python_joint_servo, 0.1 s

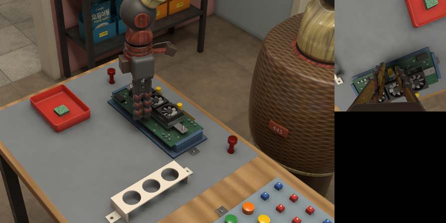R joints 31 15 40 95 0 30 -5, 470 -266 72, 0 0 -100, -43 -90 0, 26. Torso joints 265. Camera 1139 458 885, -56 -52 -64, -70 71 3
arm.servo_j([0.544, 0.263, 0.692, 1.655, -0.005, 0.530, -0.094])
arm.gripper.move(0.026)
torso.move(0.265)

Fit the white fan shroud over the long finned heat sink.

arm.servo_j([0.540, 0.214, 0.669, 1.678, -0.002, 0.574, -0.102])
